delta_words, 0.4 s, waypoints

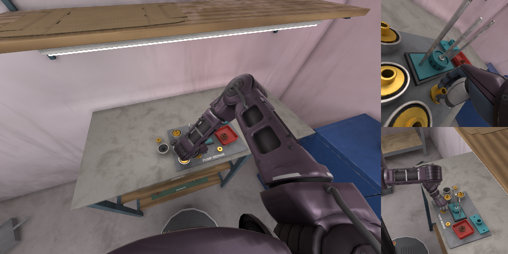R 36 588 301, 0 100 0, 68 0 74, 13, tips 13 24 105, 21 48 106, 5 51 106, -8 34 56, -18 33 50. Base. Head -7 52. Camera 1521, 0 78 62, 100 0 0

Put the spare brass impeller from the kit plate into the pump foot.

R up 4 tipaway 0 close 13t501511497i499497500m500495498r500500498l500499499 B500500500 E502500
